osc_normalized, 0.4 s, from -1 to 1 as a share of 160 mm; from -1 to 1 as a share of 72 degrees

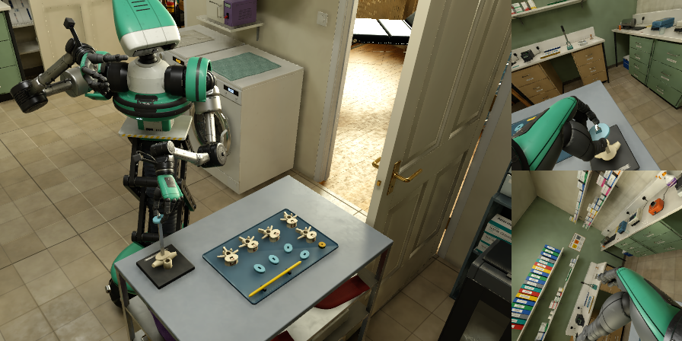R 512 45 701, 27 96 10, 94 -24 -24, 96, tips 15 -12 123, 21 106 124, 4 106 125, -13 107 122, -28 104 102. L 573 151 224, 28 -28 -92, -72 -69 -1, 15, tips 14 -26 124, 15 -68 125, 6 -45 63, -10 -43 56, -22 -42 51. Base. Camera 1694 485 1190, -83 -2 -56, -5 100 5

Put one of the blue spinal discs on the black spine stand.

[0.000, 0.000, 0.000, 0.000, 0.000, 0.000, -1.00, 0.000, 0.000, 0.000, 0.000, 0.000, 0.000, 0.000, 0.000, 0.000, 0.000, 0.000, 0.000, 0.000, 0.000, 0.000, -0.005, -0.002, -0.405, 0.000, 0.000, 0.000, 1.00, 0.000, 0.000, 0.000, 0.000, 0.000, 0.000, 0.000, 0.000, 0.000, 0.000, 0.000, 0.000, 0.000, 0.000, 0.000, 0.000, 0.000, 0.000]
